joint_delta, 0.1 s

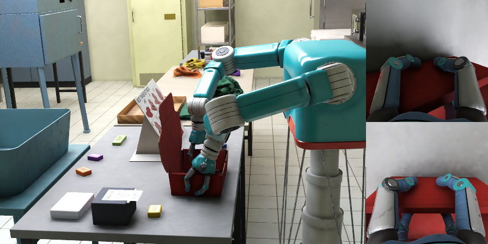R joints 81 36 -98 92 86 -63 -58, 441 -127 40, -1 1 -100, -66 76 1, 50, tips 0 -30 124, 30 0 123, 0 34 124, -33 0 125. L joints 76 30 -99 101 47 -73 -40, 457 107 23, 42 11 -90, 68 62 39, 33, tips 0 24 122, 23 0 121, 0 -23 121, -24 0 121. Torso joints 485. Base. Camera 333 1661 714, 9 -96 -28, -100 -8 -4

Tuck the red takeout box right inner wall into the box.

R498498498497498500499498t500501500i499500499m500499500r500500501 L487496488496466506518499t500500500i500500500m500500500r500500500 B500500500
